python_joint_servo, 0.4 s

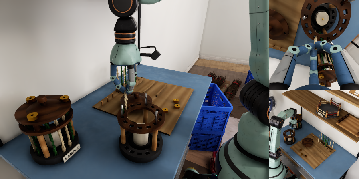R joints -25 -1 104 -4 67 -58, 363 163 1012, -1 2 -100, 10 99 2, 2, tips 0 -7 146, 11 4 146, -9 2 146. Torso joints 154. Base. Camera 103 558 1258, 44 -77 -47, -87 -50 0
arm.servo_j([-0.432, -0.015, 1.807, -0.066, 1.169, -1.020])
arm.gripper.move(0.002)
arm.move_thumb(0.000, -0.007, 0.146)
arm.move_index(0.011, 0.004, 0.146)
arm.move_middle(-0.009, 0.002, 0.146)
torso.move(0.154)
base.move(0.000, 0.000, 0.000)

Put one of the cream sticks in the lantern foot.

arm.servo_j([-0.425, 0.011, 1.876, -0.068, 1.072, -1.020])
arm.gripper.move(0.000)
arm.move_thumb(0.000, -0.004, 0.145)
arm.move_index(0.003, 0.000, 0.142)
arm.move_middle(-0.001, 0.000, 0.142)
